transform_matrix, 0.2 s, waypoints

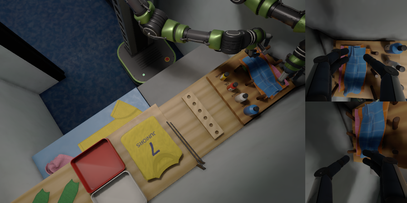R 638 230 503, 35 52 -78, 6 -84 -53, 30, tips 0 -24 145, 12 23 147, -12 23 147. L 819 233 505, 42 5 -91, -5 -100 -8, 34, tips 0 26 145, 12 -25 147, -12 -25 147. Base. Camera 700 -405 1376, -16 10 -98, 57 82 0
right matrix: 0.936 0.056 0.348 0.638 -0.142 -0.843 0.519 0.230 0.322 -0.535 -0.781 0.503; gripper: 0.030; thumb: 0.000 -0.024 0.145; index: 0.012 0.023 0.147; middle: -0.012 0.023 0.147
left matrix: 0.906 -0.053 0.420 0.819 -0.081 -0.995 0.051 0.233 0.416 -0.080 -0.906 0.505; gripper: 0.034; thumb: 0.000 0.026 0.145; index: 0.012 -0.025 0.147; middle: -0.012 -0.025 0.147
base: 0.000 0.000 0.000

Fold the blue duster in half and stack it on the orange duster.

right matrix: 0.912 0.062 0.404 0.630 -0.149 -0.870 0.469 0.237 0.381 -0.488 -0.785 0.483; gripper: 0.031; thumb: 0.000 -0.025 0.145; index: 0.012 0.024 0.147; middle: -0.012 0.023 0.146
left matrix: 0.942 -0.100 0.322 0.815 -0.133 -0.987 0.085 0.250 0.309 -0.123 -0.943 0.489; thumb: 0.000 0.027 0.146; index: 0.012 -0.025 0.146; middle: -0.012 -0.025 0.146
